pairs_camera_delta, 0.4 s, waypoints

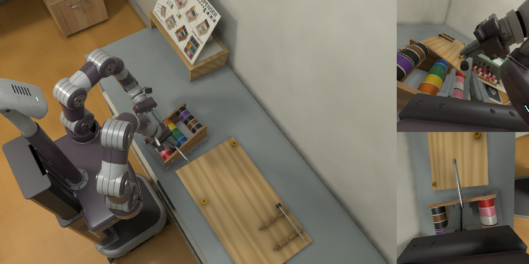R -113 50 1491, 50 38 78, -71 70 12, 7. L -187 -34 1531, 56 82 -11, -73 43 -52, 34. Base. Camera 1548, 2 -43 -90

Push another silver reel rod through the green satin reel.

R: position x=+0 y=+0 z=+0 rotation rx=+0.2 ry=+0.0 rz=-0.1 grip=-7 | L: position x=+22 y=+24 z=-14 rotation rx=-0.1 ry=-0.8 rz=-0.1 | base forward=+0 left=+0 turn_left=+0.0
